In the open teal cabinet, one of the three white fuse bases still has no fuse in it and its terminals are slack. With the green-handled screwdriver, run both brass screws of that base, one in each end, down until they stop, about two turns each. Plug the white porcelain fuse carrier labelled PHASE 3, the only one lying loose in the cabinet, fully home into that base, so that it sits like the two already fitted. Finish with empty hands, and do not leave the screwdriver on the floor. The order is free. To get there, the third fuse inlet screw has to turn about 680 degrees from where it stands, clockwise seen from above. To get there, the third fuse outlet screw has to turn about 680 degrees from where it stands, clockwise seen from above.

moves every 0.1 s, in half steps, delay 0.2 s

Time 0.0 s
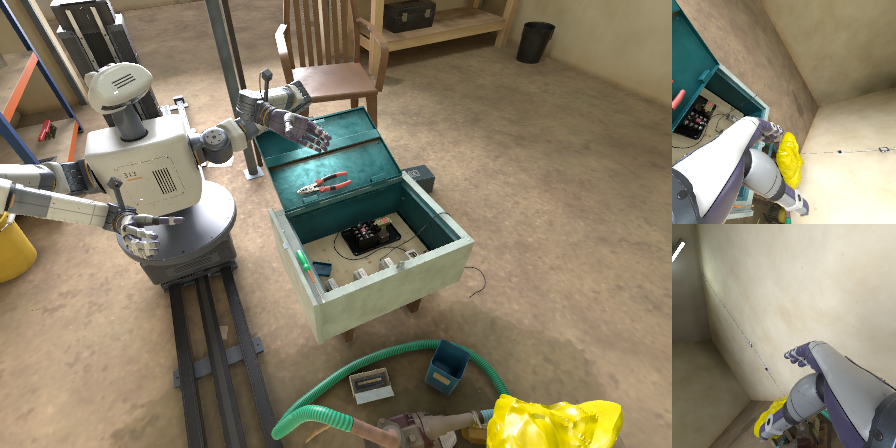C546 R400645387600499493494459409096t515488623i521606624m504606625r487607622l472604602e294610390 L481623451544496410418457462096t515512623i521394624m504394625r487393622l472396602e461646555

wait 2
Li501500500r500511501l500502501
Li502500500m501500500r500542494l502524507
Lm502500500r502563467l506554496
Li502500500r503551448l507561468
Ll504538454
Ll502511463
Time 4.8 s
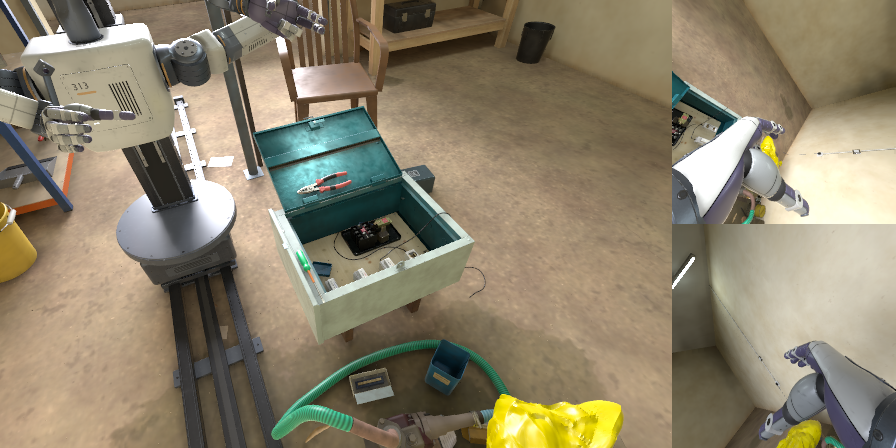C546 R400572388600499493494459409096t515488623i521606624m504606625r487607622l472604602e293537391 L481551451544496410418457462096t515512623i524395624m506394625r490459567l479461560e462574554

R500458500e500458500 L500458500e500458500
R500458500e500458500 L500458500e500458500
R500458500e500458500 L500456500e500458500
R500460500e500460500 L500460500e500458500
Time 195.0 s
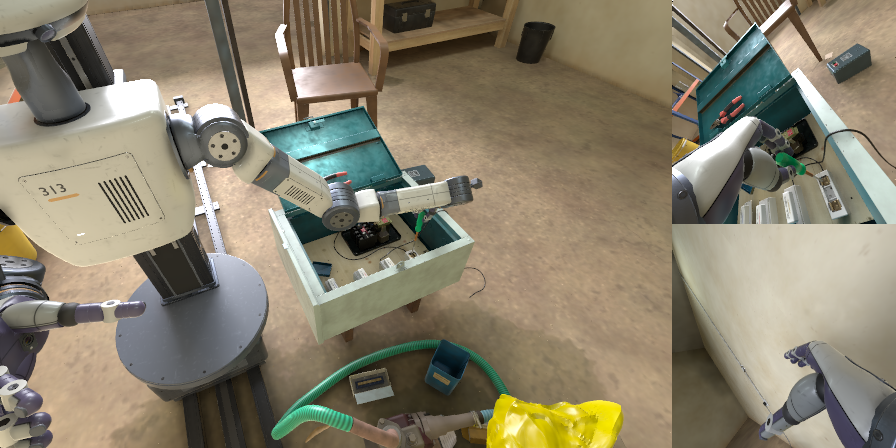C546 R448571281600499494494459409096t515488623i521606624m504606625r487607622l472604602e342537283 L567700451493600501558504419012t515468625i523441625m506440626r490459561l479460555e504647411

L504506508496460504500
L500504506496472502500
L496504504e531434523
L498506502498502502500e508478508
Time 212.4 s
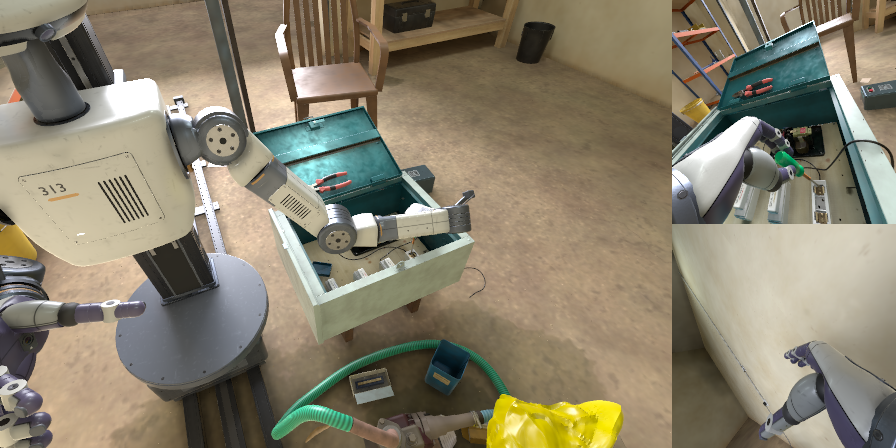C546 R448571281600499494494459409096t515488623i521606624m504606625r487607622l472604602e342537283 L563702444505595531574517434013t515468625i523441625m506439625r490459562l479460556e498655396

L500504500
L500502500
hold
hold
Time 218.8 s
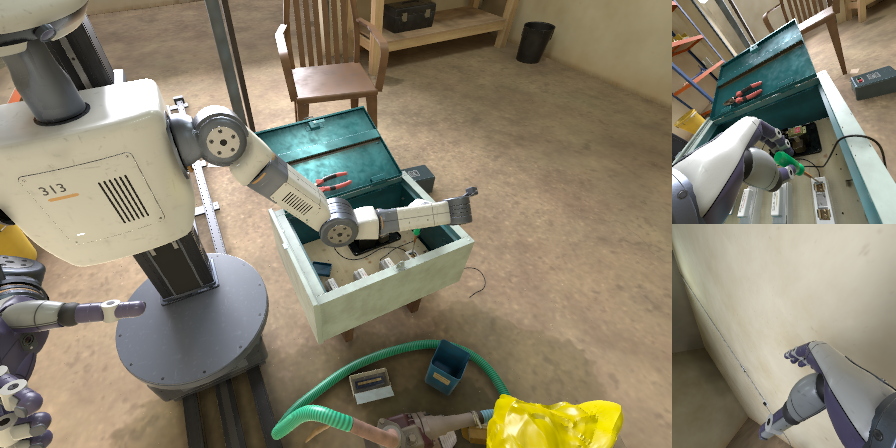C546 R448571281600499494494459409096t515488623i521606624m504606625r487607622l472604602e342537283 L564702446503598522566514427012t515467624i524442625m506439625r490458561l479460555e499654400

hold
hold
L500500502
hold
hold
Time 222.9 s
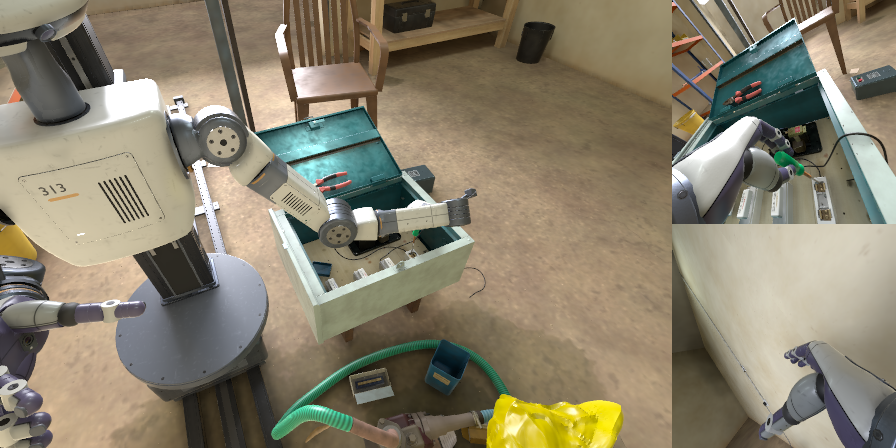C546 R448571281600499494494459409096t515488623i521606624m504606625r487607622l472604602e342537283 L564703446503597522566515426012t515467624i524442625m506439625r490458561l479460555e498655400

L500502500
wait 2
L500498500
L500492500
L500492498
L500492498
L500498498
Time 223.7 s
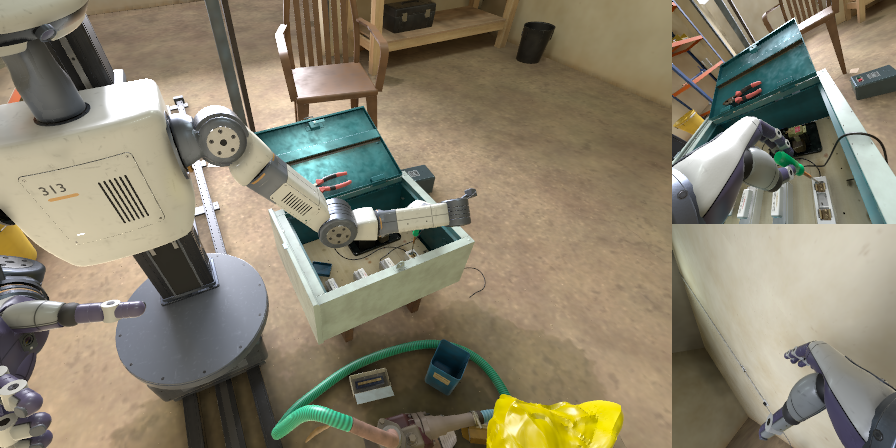C546 R448571281600499494494459409096t515488623i521606624m504606625r487607622l472604602e342537283 L564702446503597522566515426012t515467624i524442625m506439625r490458561l479460555e498655400

L500502500
L500504500
L500504500
L500504500
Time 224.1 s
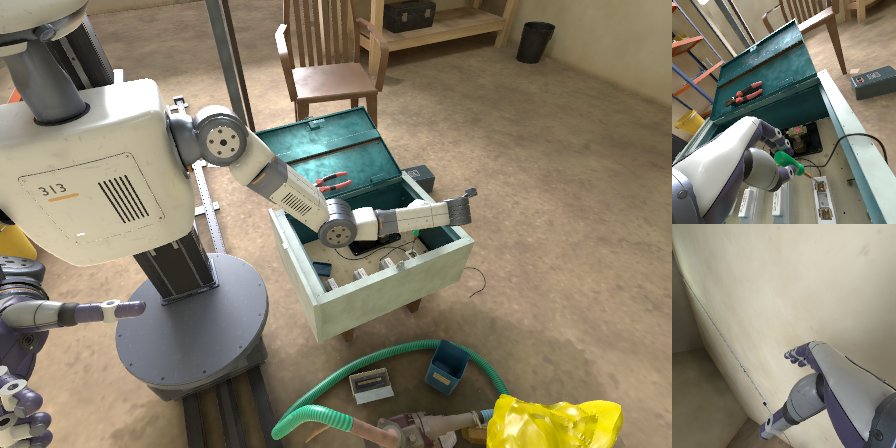C546 R448571281600499494494459409096t515488623i521606624m504606625r487607622l472604602e342537283 L564702445503597522566515426012t515467624i524442625m506439625r490458561l479460555e498655400

L500504500
hold
L500502500
hold
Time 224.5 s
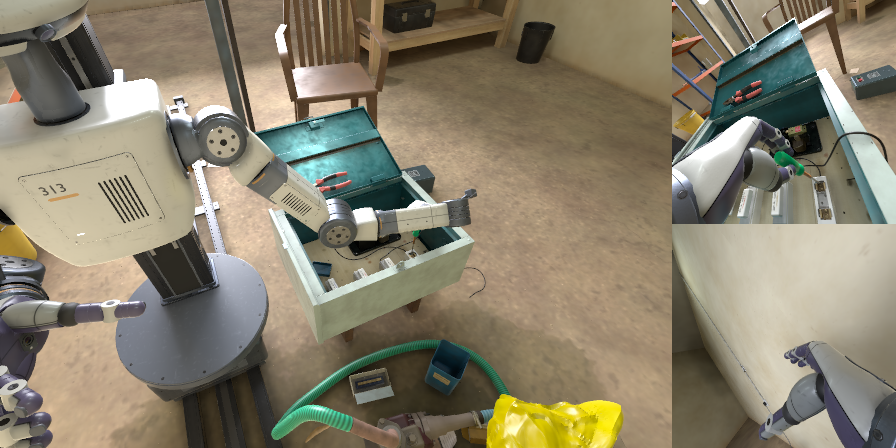C546 R448571281600499494494459409096t515488623i521606624m504606625r487607622l472604602e342537283 L564703445503597522566515426012t515467624i524442625m506439625r490458561l479460555e498655400

L500502500
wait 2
L494502502500528500500
L490502504500558500500
L488502504500572500500
L490502506500574500500
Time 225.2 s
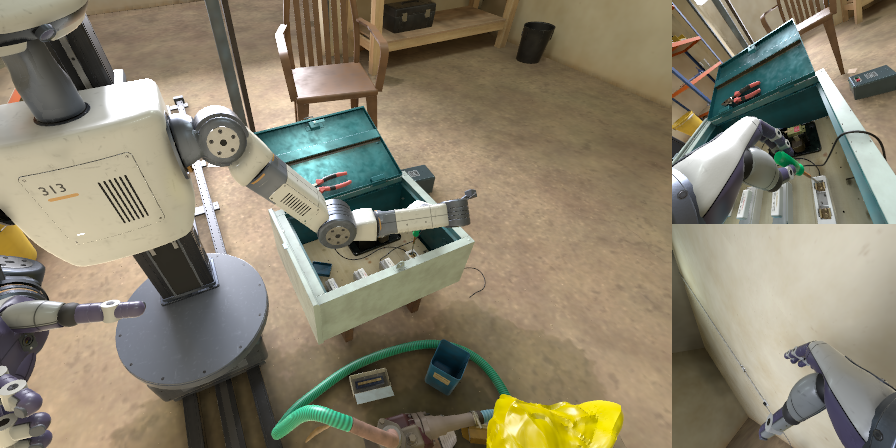C546 R448571281600499494494459409096t515488623i521606624m504606625r487607622l472604602e342537283 L563703446506597522556515419011t515467624i524442625m506439625r490458561l479460555e490660401

L492502510500574502500
L496502512498572502500e416524560
L502502512498572504500e428512568
L506502510498570506500e440502568
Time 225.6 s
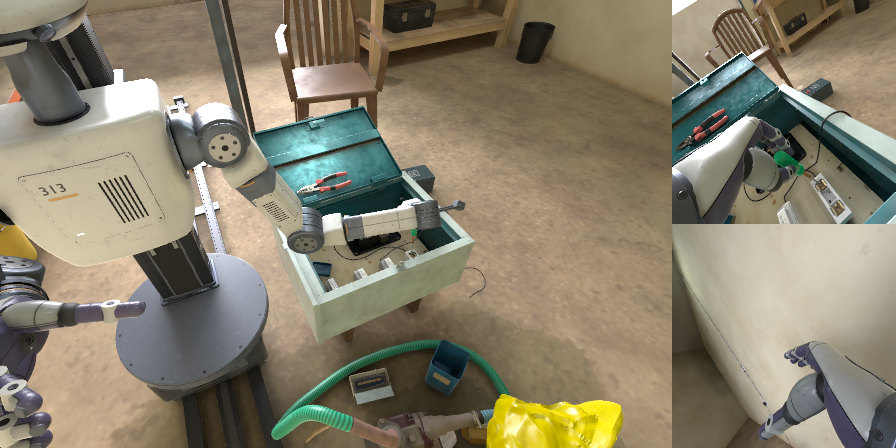C546 R448571281600499494494459409096t515488623i521606624m504606625r487607622l472604602e342537283 L562703447515598516507515401011t515467624i524442625m506439625r490458561l479460555e472668410

L508502508498560506500
L506502506498548504500
L506502504498542504500
L506502504500540504500
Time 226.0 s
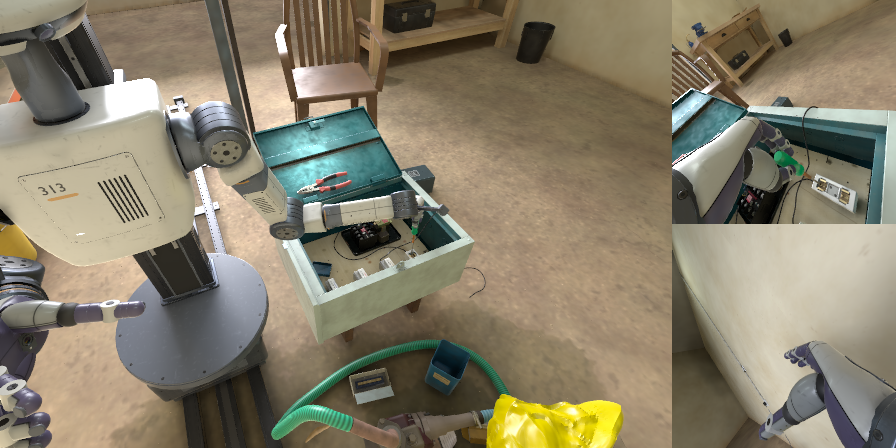C546 R448571281600499494494459409096t515488623i521606624m504606625r487607622l472604602e342537283 L563703449516598507462513408011t515467624i524442625m506439625r490458561l479460555e462668422

L504502504500540502500
L500502502500540500500
L500500502500540498500
L500500502500540500500
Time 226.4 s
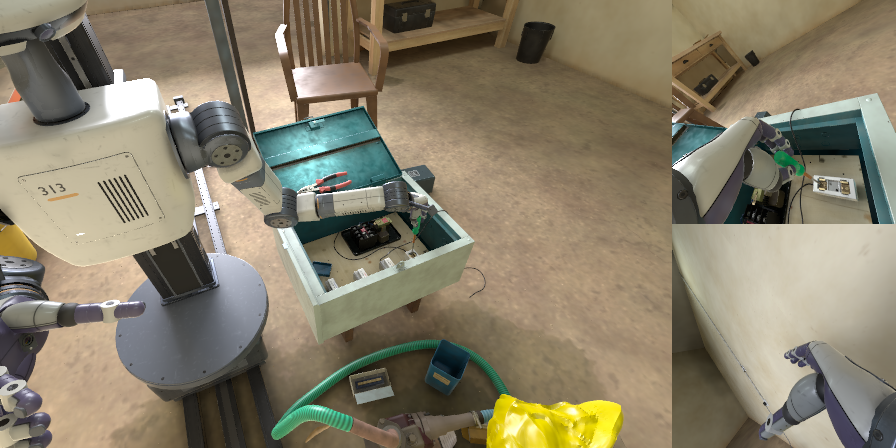C546 R448571281600499494494459409096t515488623i521606624m504606625r487607622l472604602e342537283 L564703449515599503440511421012t515467624i524442625m506439625r490458561l479460555e458666429

L500500502498540500500
L500500502498540500500
L500500502498540500500e486462562
L500500502500538500500
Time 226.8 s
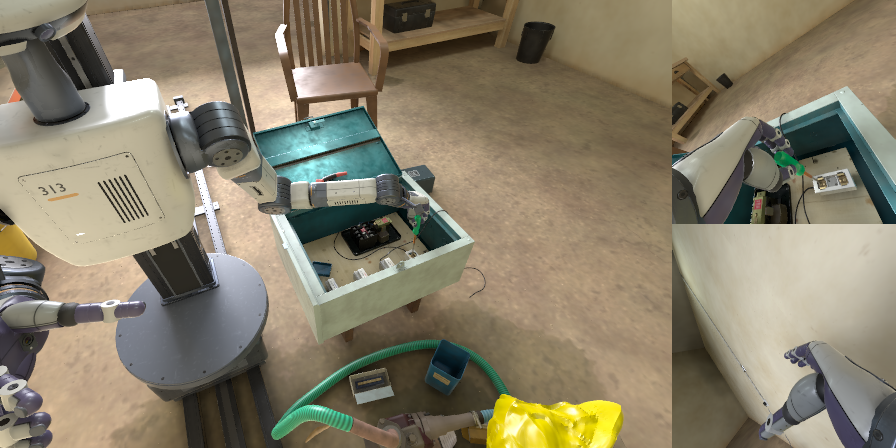C546 R448571281600499494494459409096t515488623i521606624m504606625r487607622l472604602e342537283 L564703449515599498418511444012t517467625i524442625m506440625r490458561l479460555e453661441

L500500502500524498500
Lt496496499
L500502500498502500500
hold
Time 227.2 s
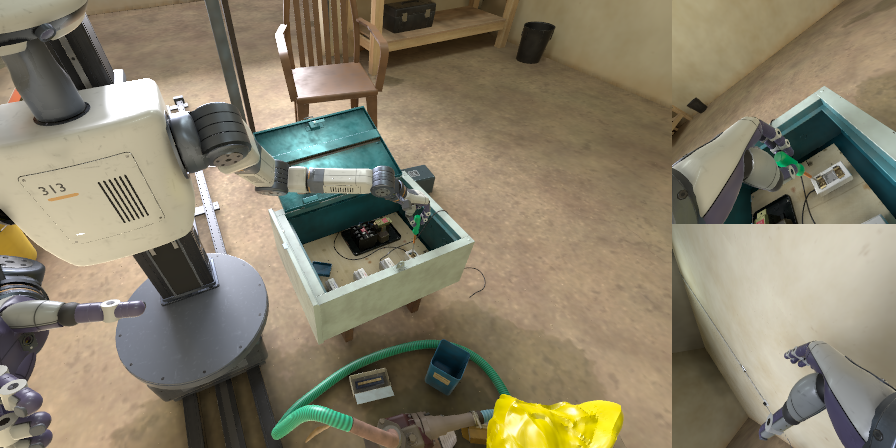C546 R448571281600499494494459409096t515488623i521606624m504606625r487607622l472604602e342537283 L564703449515599495408512463012t518467625i524441625m506440625r490458561l479460555e451656449

hold
L502500500502512500500
L504500498502526502500
L504502498504546502500
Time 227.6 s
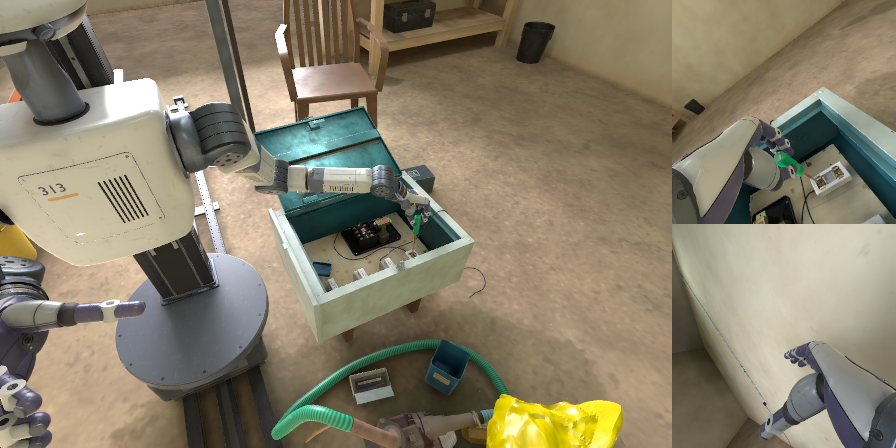C546 R448571281600499494494459409096t515488623i521606624m504606625r487607622l472604602e342537283 L564703449514599494408511463012t518468625i524442625m506440625r490458561l479460555e452655449

L504502496502560502500i499501500
L502500498502552502500t496496499m501501500l500500501
L502500498502536502500r500501501
L500500496502518500500
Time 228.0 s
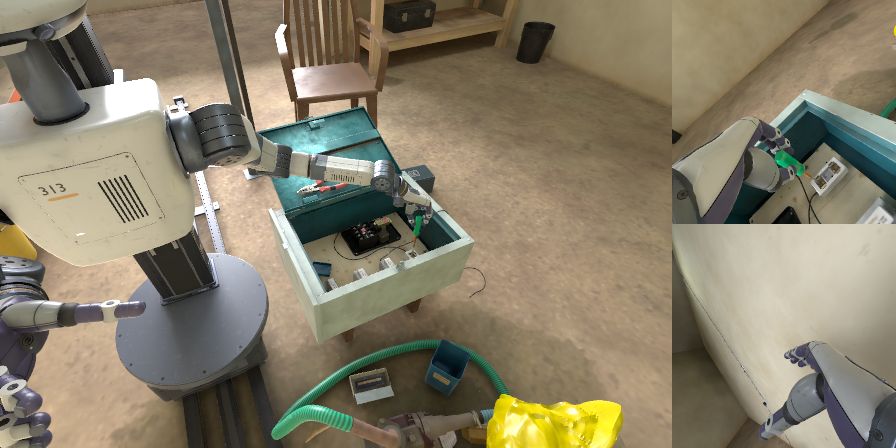C546 R448571281600499494494459409096t515488623i521606624m504606625r487607622l472604602e342537283 L565704449511599492401510491012t516468625i524440625m506441625r490458561l479460555e454645460

Li500503499
L500500500
hold
L500500500500502500500
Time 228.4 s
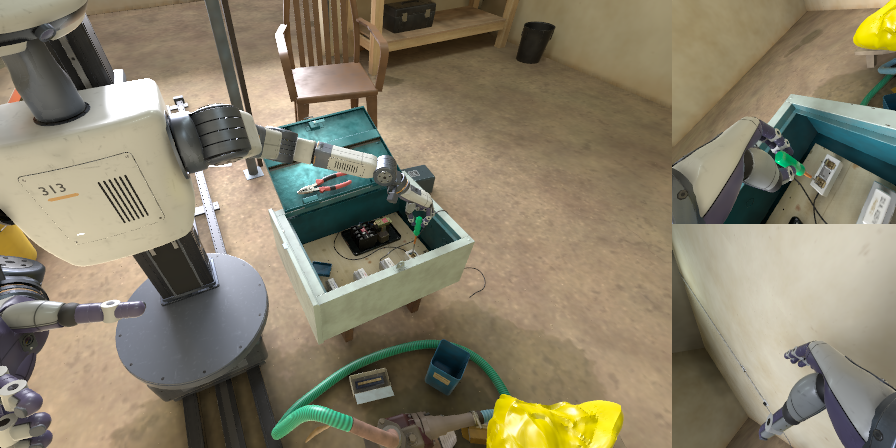C546 R448571281600499494494459409096t515488623i521606624m504606625r487607622l472604602e342537283 L565704448509599492401510508013t515468625i523441625m507439625r491459562l478460556e457638464

L500500500500510500500e504502498
L500500502498520502500e508504496
L502502502498536502500
L502502504498550502500t500497499e532488501
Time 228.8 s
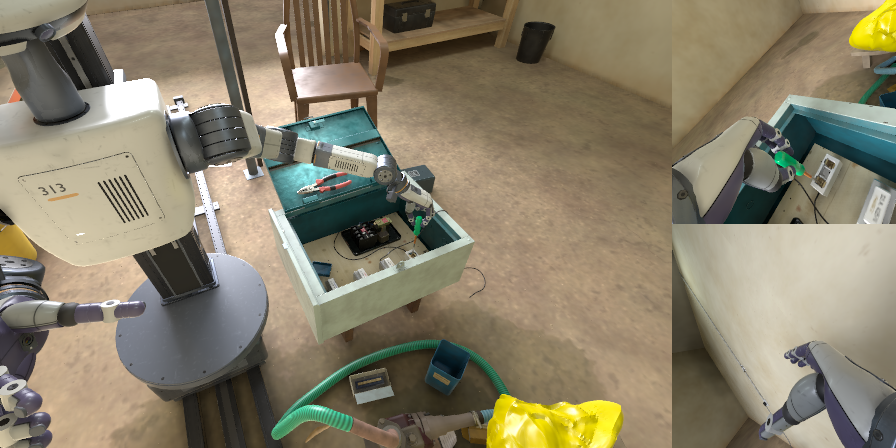C546 R448571281600499494494459409096t515488623i521606624m504606625r487607622l472604602e342537283 L565704448508599491402509515013t514468625i524441625m507439626r491459562l478460556e458639464

L502500504500558500500
L502500502498558500500
L502498500498546500500
L502498500500532500500
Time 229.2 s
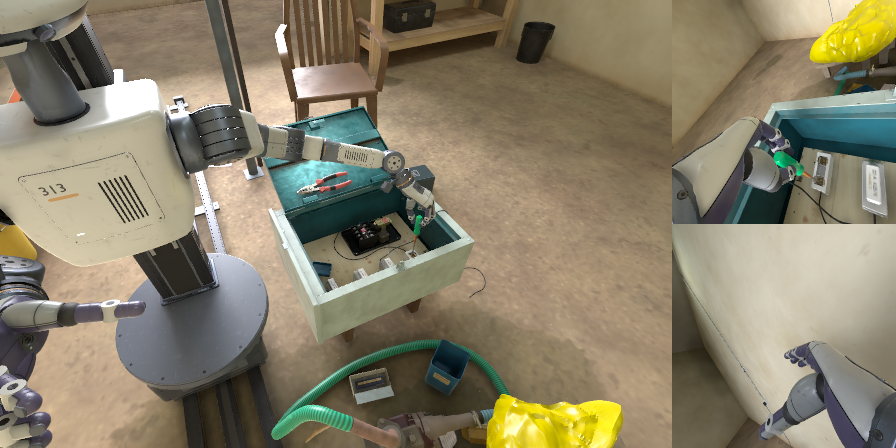C546 R448571281600499494494459409096t515488623i521606624m504606625r487607622l472604602e342537283 L565704449503599488414509550012t516468625i524441625m507439626r491459562l478460556e466637463

L500500500500516500500
L500500500500506500500
hold
hold
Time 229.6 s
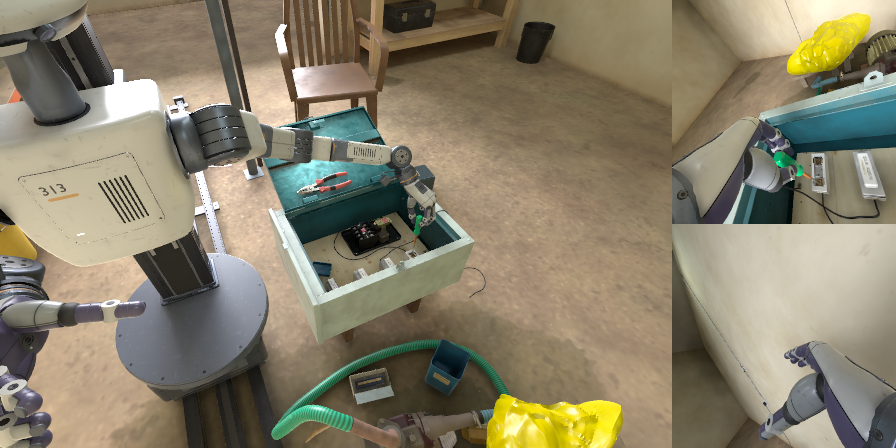C546 R448571281600499494494459409096t515488623i521606624m504606625r487607622l472604602e342537283 L565704449501599487422509562013t517468625i524441625m507439626r491459562l478460556e470637462

L500500500500488500500
L500500500502476500500i500501500r499500501
L498500500502456500500i499500500l501500501
L498500498500440500500i500499500e452504513
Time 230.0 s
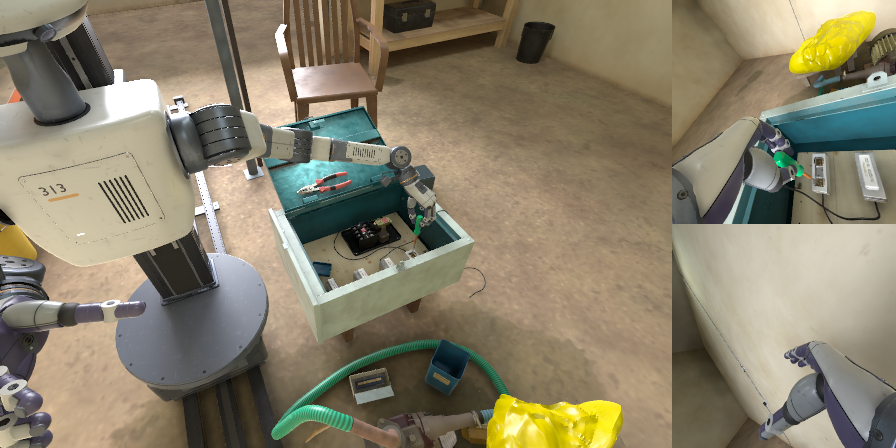C546 R448571281600499494494459409096t515488623i521606624m504606625r487607622l472604602e342537283 L565704449502599488417509556013t517468625i524442625m507439626r490459562l478460556e468637462

L498500496500430500500t498498499r500500501e448528494
L502500496500430500500l500500501e455546475
L504500498500430498500
L502500500500430498500t500498500
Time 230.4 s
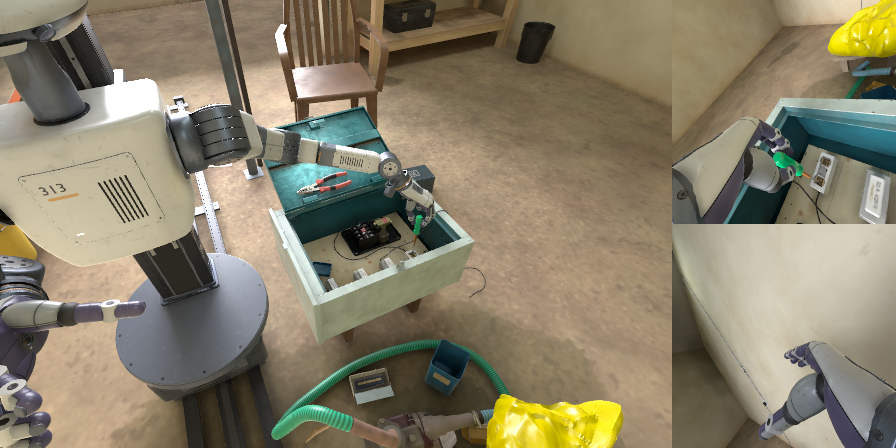C546 R448571281600499494494459409096t515488623i521606624m504606625r487607622l472604602e342537283 L565704448507599491401508513013t514468624i524441625m507439626r490459563l479460557e458642462

L502500500500444500500
L502500502500460500500t501498500
L500500502502478500500r500500501
hold
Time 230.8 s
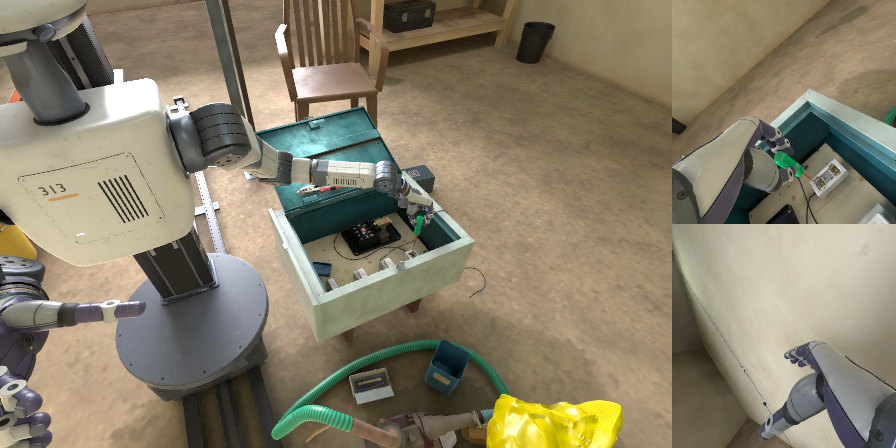C546 R448571281600499494494459409096t515488623i521606624m504606625r487607622l472604602e342537283 L566703449511599494404509474014t514469625i524441625m507439626r490459563l478460558e454653452

hold
hold
L498502500500510500500t502497499i500501500m499503499
L498502500500522500500t502496499r500500499
